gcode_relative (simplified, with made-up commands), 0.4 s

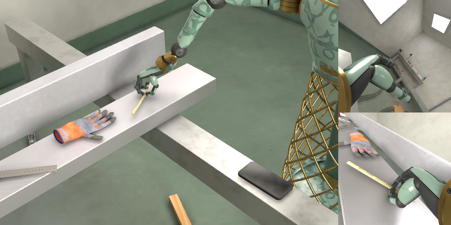R 434 -495 65, 38 16 -91, 49 -87 5, 0, tips 15 29 90, 16 44 92, 5 37 57. L 383 337 249, 92 -35 16, -36 -93 5, 81, tips 13 10 103, 18 -89 104, 3 -89 105. Camera 1228 605 1016, -50 -62 -60, -75 66 -5

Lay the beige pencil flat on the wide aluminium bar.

T1 G91 G1 X0.1 Y-0.5 Z-7.5
